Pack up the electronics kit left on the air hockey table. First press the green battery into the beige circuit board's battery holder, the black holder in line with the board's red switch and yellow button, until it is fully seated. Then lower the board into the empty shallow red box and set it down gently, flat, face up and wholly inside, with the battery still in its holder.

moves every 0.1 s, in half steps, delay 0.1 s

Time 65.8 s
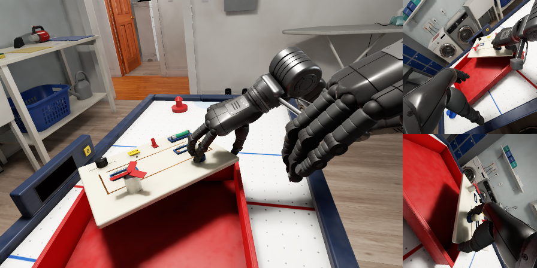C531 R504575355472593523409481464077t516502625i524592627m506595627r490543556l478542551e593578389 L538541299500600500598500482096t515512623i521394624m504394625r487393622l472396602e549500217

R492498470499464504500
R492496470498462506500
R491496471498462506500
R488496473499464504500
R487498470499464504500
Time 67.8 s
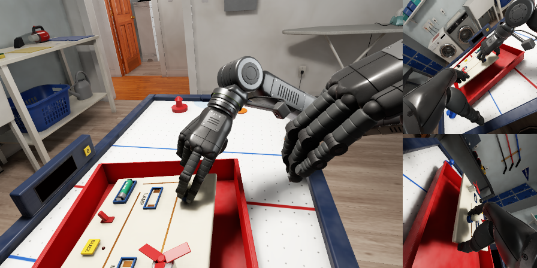C531 R494579337462592492466478408077t516502625i523593627m506595627r490543556l478542551e583575382 L538541299500600500598500482096t515512623i521394624m504394625r487393622l472396602e549500217

R505546498505502517500
R505552498
R503550497497500508500
R503542499t500531498m502477496
R503528499497500503500
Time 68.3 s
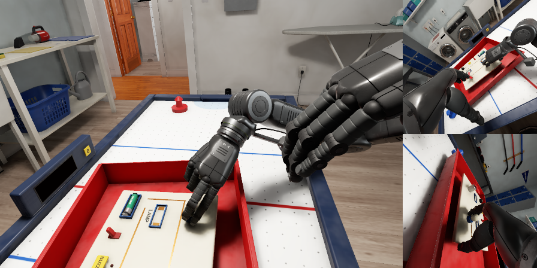C531 R495592337454589497467480408077t516502625i523593627m506595627r490543556l478542551e591583382 L538541299500600500598500482096t515512623i521394624m504394625r487393622l472396602e549500217

R503518499
R503512497
R503510497
R503508499
R503510499
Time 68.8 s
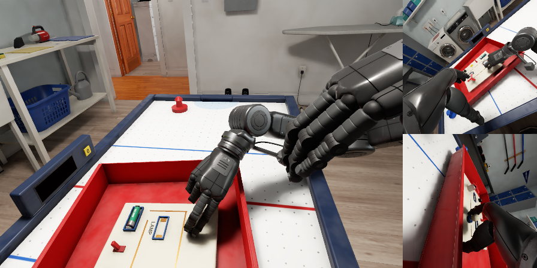C531 R495601337454589497467480408077t514502625i524593627m507596627r490543556l478542551e592586382 L538541299500600500598500482096t515512623i521394624m504394625r487393622l472396602e549500217

R501508498
R503502499
R503502499t503531498i496493501
hold
hold
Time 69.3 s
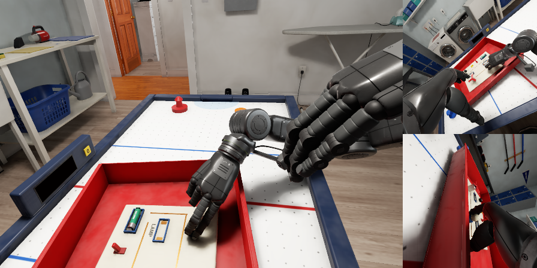C531 R495603337453588497467479408077t514502625i524593628m507596626r490543556l478542551e593587381 L538541299500600500598500482096t515512623i521394624m504394625r487393622l472396602e549500217

R501504498500500500500t502515501i498496501m501488499
Rt499500500i500500499m500499500
Rt500499500i500501500m500501500
Rt500499500i500502500m500502500
Rt501498500i500502500m500502500
Rt501497500i500502499m500503500
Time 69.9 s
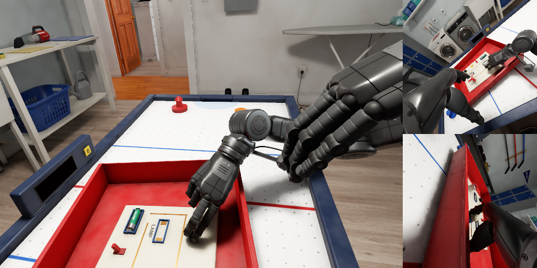C531 R495603337454589497467480408081t513501625i524595627m506597627r490543556l478542551e593587381 L538541299500600500598500482096t515512623i521394624m504394625r487393622l472396602e549500217

Rt502489498i500506498m500508499r500499502l501498502
Rt503486497i500510497r500498506l500499503
Rt504485496i500513496r500499505l501498506
Rt504488496i500510497r500499503
Ri500506498r500500502l500499502
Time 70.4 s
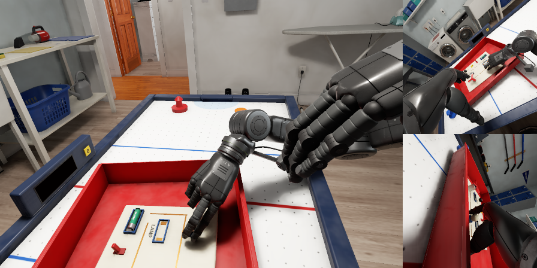C531 R495603337453588497467479408096t513489623i524600626m507606626r490541561l478540554e593587381 L538541299500600500598500482096t515512623i521394624m504394625r487393622l472396602e549500217

Rt503496498r500500502l500500502
Rt505500500r500500502
Rt506502501r500500502
Rt503505502r500500502l500500502
Rt503506502r500500502
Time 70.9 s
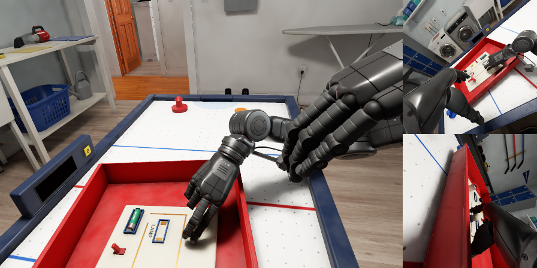C531 R495603337453588497467479408096t515482620i524604625m507606626r490541564l478540558e593587381 L538541299500600500598500482096t515512623i521394624m504394625r487393622l472396602e549500217

Rt503507503l501500501
R503500499500500500500t505506502r500499501
Rt503507502
R501500496t504506502
R501490496t501506502
